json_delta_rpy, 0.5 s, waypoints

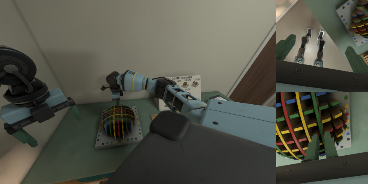R 568 -355 165, 0 0 -100, 77 -64 0, 13. L 431 -31 358, 0 0 -100, 0 -100 0, 110. Base. Head -49 34. Camera 116 -66 624, 54 -62 -56, -75 -66 0

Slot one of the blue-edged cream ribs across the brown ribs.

{"right": {"position": {"x": -39.2, "y": -26.6, "z": 31.4}, "rotation": {"roll": 0.3, "pitch": 0.2, "yaw": -1.8}, "grip": 0.15}, "left": {"position": {"x": 0.0, "y": -0.2, "z": 0.0}}, "base": {"forward": -0.2, "left": 0.0, "turn_left": 0.0}}
